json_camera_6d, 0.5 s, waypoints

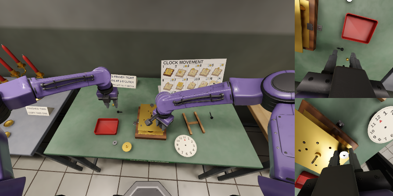R 75 151 659, 0 64 77, 73 52 -44, 29. L -199 40 683, 0 64 76, -100 2 -2, 37. Base. Head 0 50. Camera 696, 0 -64 -77
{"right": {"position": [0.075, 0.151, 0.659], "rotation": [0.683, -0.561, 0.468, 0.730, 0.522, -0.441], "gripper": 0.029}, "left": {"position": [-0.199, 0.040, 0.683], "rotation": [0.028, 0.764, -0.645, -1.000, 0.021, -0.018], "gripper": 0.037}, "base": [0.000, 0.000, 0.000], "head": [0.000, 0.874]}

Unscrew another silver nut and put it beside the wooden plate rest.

{"right": {"position": [0.075, 0.152, 0.659], "rotation": [0.414, -0.695, 0.588, 0.910, 0.319, -0.264], "gripper": 0.000}, "left": {"position": [-0.199, 0.040, 0.683], "rotation": [0.028, 0.764, -0.645, -1.000, 0.021, -0.018], "gripper": 0.037}, "base": [0.000, 0.000, 0.000], "head": [0.000, 0.873]}
